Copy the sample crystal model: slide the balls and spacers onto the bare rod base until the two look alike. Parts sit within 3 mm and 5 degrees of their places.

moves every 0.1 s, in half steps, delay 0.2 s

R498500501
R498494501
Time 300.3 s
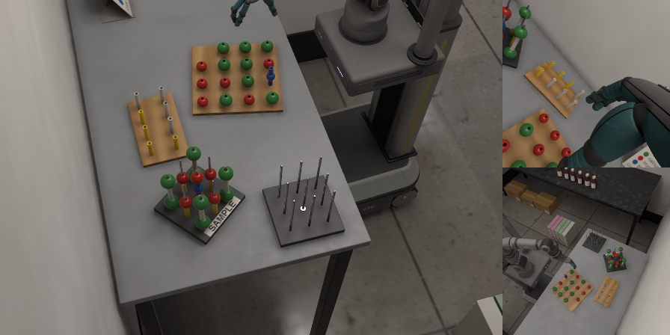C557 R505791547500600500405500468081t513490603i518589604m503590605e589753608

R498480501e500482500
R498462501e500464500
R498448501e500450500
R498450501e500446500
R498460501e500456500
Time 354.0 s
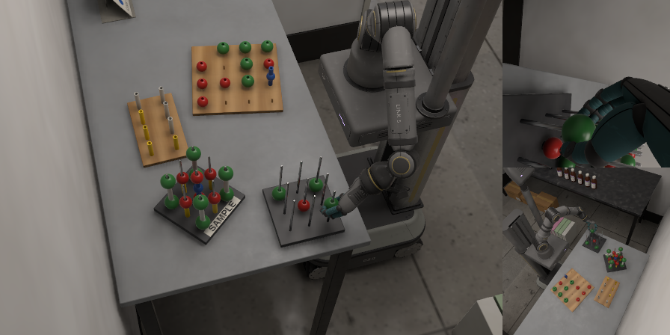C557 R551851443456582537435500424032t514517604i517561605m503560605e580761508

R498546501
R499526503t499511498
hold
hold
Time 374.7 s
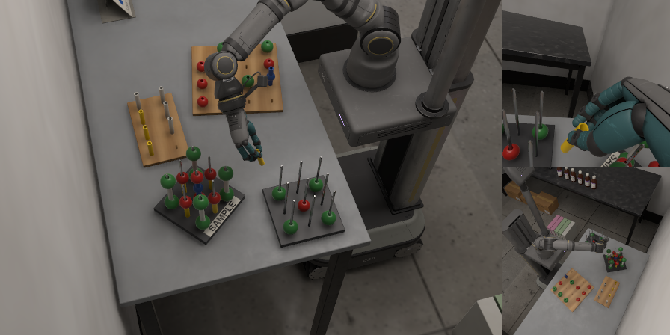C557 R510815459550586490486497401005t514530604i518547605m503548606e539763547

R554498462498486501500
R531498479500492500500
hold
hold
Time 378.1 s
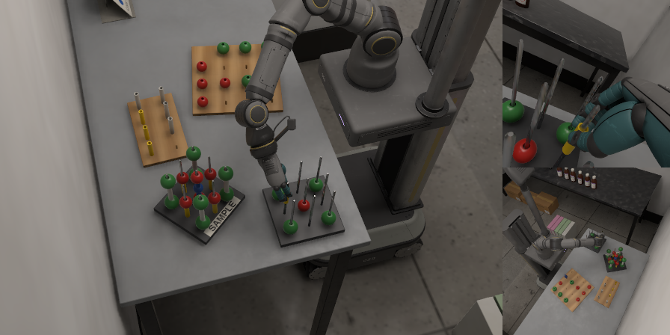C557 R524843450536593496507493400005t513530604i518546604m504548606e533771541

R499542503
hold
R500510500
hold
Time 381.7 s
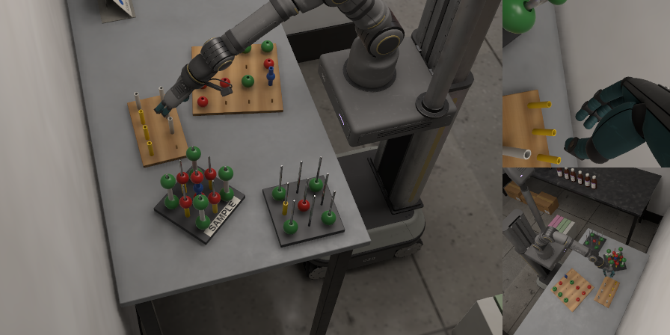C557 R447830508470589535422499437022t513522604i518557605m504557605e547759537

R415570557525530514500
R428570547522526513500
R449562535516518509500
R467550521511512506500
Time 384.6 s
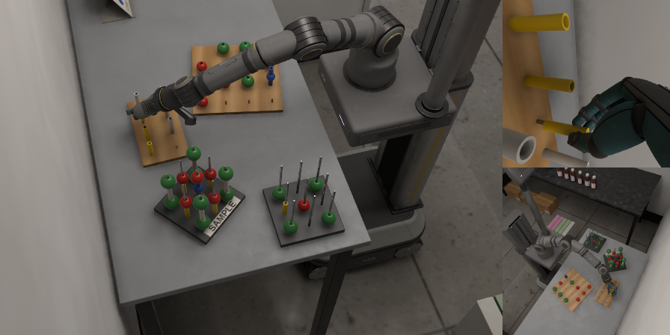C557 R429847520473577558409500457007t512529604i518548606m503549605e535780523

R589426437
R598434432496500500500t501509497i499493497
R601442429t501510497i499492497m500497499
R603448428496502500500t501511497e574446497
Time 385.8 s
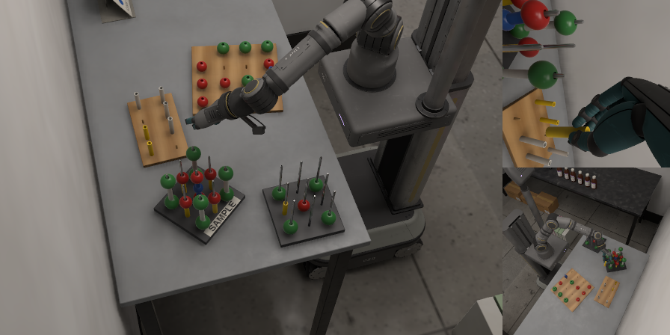C557 R475820486472580553410498457005t512530604i518546605m503549605e569754521

R610472423497500499500i499494498m501496498
R608474424496500500500
R610478423
R610480423497500499500t501506498i500496499m500497499
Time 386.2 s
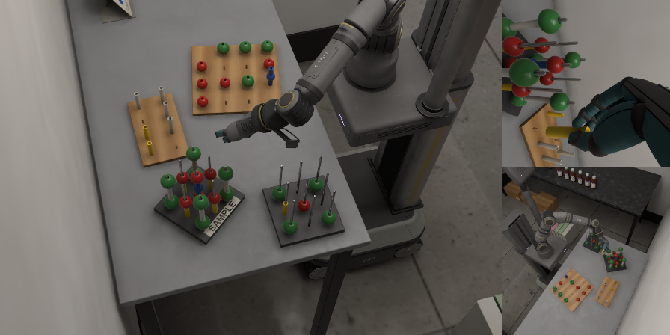C557 R496814471473581551410497457005t513530604i517546605m504549605e576753521

R610484423497500497500
R610488423
R610494423496502500500t500507498
R608502424
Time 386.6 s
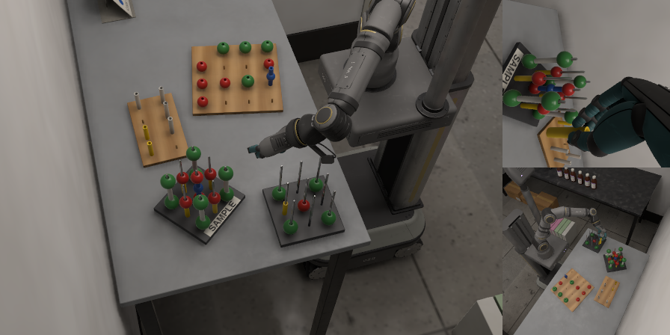C557 R513812459473582550410496457006t513530604i518547606m504549605e580754518

R599510429497500499500
R587516438497500499500
R567518452
R547516467
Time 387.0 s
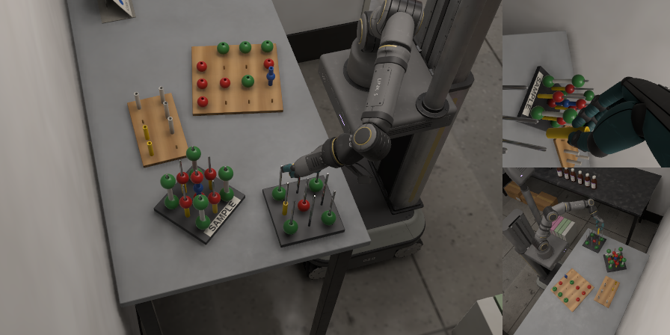C557 R531812446473583549409496458006t513530604i518546606m504549605e585759511

R526512484
hold
hold
R498498501
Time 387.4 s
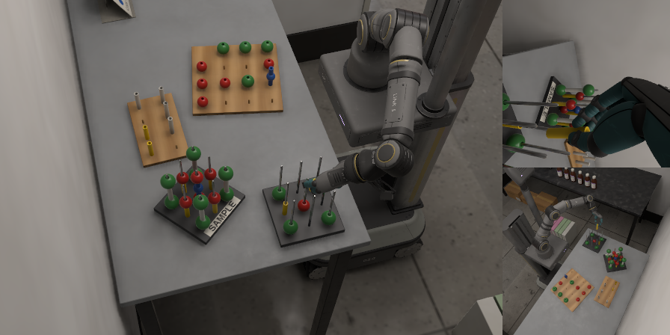C557 R539815440474584548409496458006t513530604i518546606m504549605e587762507

hold
hold
R497498503492498497500
R497498503484498493500
R497496503481498490500
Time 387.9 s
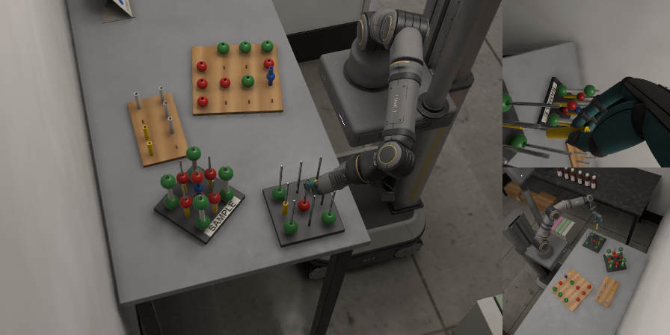C557 R539815440474585546410495458006t513530604i518546606m504549605e587762508

R497496503479500489500
R497496503479500489500
R497498503479500491500
R497504503
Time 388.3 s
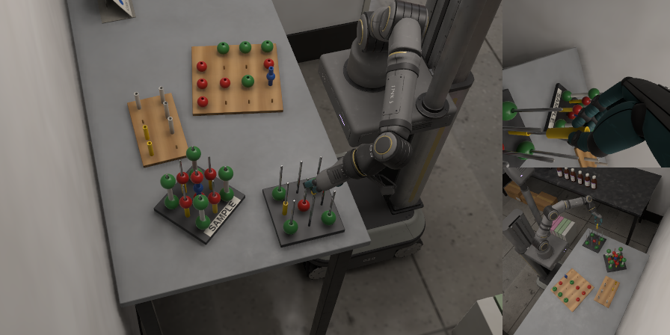C557 R539815440479590537409496458006t513530604i518546606m504549605e586758512

R499512503492498497500
R498520501
R498524501
R499532503
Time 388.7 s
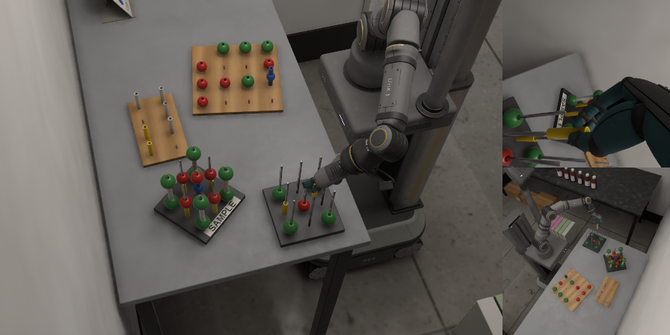C557 R539817440481593531410495458006t513530604i518546606m504549605e585756514

R499540503
R499556503
R498568501
R498584501
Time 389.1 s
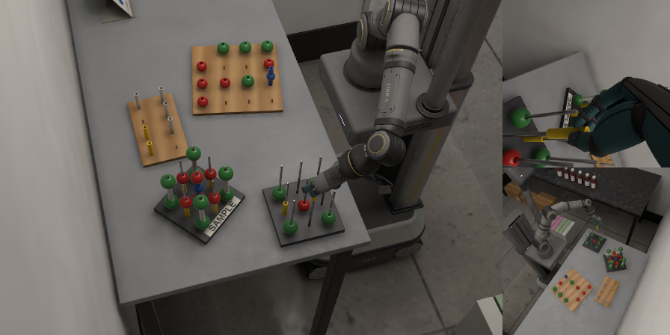C557 R539823440481593531410495457006t513530604i518546606m504549605e586757513

R496594501
R497592503
R497582503
R497562503
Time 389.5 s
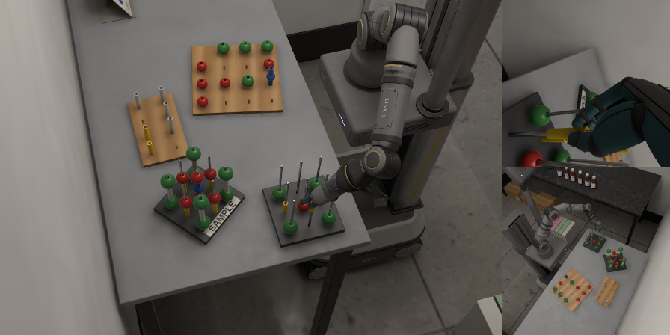C557 R539838440481593531410496457006t513529605i518546605m504549605e586761508

R497546503
R498526501
hold
hold
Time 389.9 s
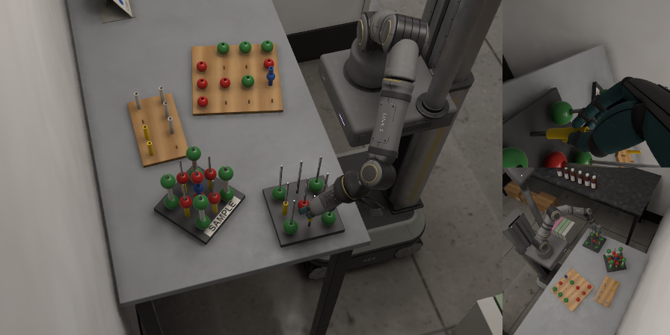C557 R539848440481593531410495457006t513529605i518546605m504549605e586764505

hold
Rt500506499i500497499m500498499
R496494501t500502500i500499500m500499500
R496480501t500499500i500501500m500501500
R499462503i500502500m500502500
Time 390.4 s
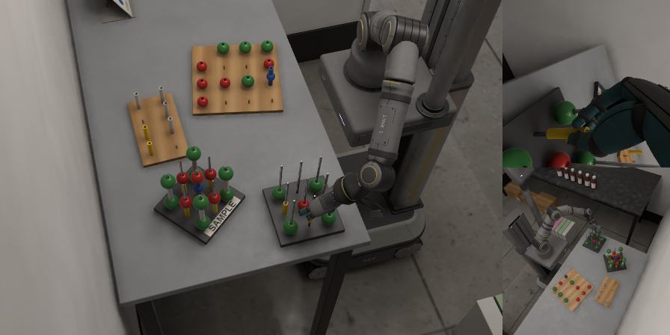C557 R539848440481593531410495457006t512529605i518546606m503549605e586765505

R499432503t500499500i500502500m500502500
R499406503t500498500i500503500m500503500
R496384501499504498500t500497500i500503500m500503500
R490374508497508497500t500497499i500503500
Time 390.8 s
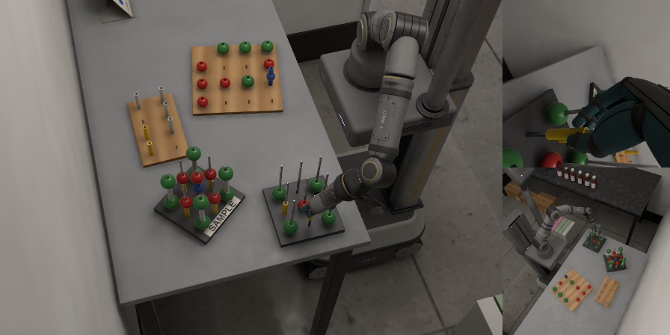C557 R539841440481593531410495457010t512527605i518548606m503550605e586761509

R464384525490516495500t500499499i500504500
R437404548484524493500
R408436568479532491500t500501500
R393464578475536490500t500498500i500504500m500503500
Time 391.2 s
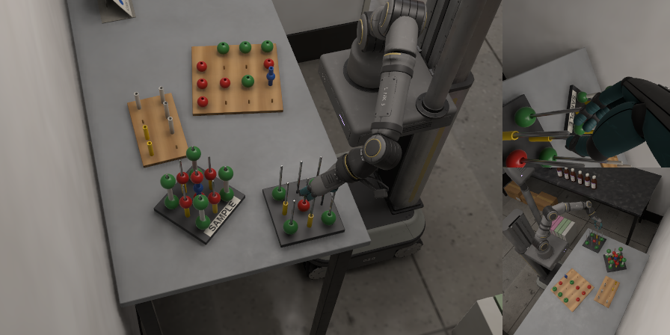C557 R536821442484595528407496463015t512525604i518552606m503553605e584755516

R388490582474538493500t500497500m500504500
R390504581472540494500m500503500
R395512582473540496500
R398516579471540496500
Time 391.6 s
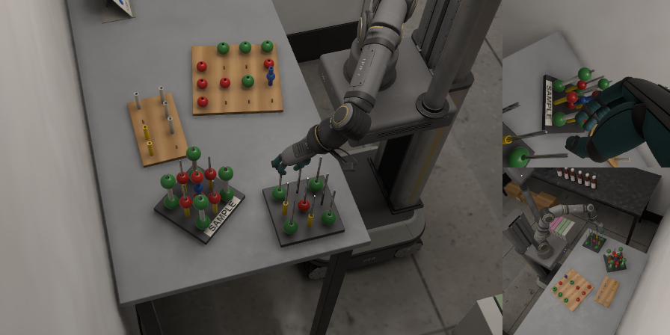C557 R519815454494598517401496483020t512523604i518556605m503556605e579751524

R399520578472538500500
R403524576470538501500
R405526576471538503500
R406528573472538505500e482504498
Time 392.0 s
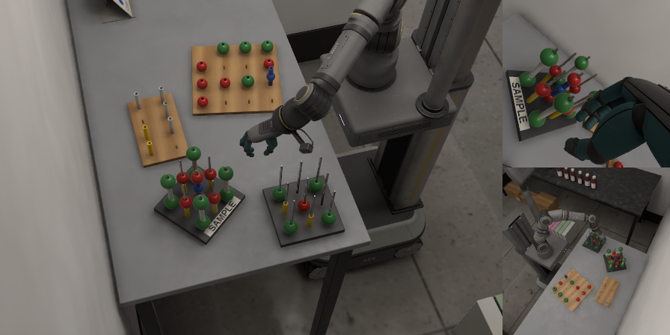C557 R502818467497600501400497507022t512522604i518556606m503556605e575750527

R408530572472538506500e481508490
R408532572473538508500
R408534572471538509500
R409536574472540511500
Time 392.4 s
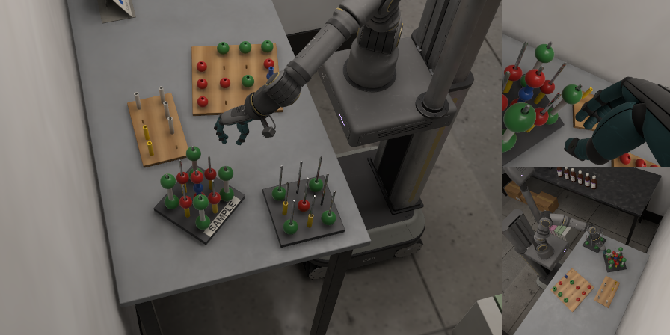C557 R486823478493599485405498530022t512522604i518556606m503556605e572751526

R408538572473540513500
R408540572475538514500
R406544573476538516500
R404546574477538518500
